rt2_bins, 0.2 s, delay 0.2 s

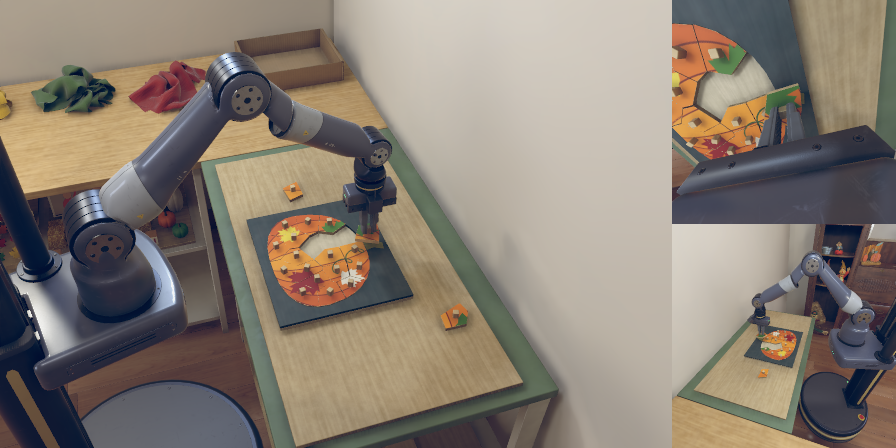R 614 -68 885, 0 -1 -100, 96 -27 0, 11. Base. Camera -31 -985 1915, 38 63 -67, 85 -52 0

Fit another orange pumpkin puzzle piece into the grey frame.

0 121 141 121 129 129 159 255 128 128 128
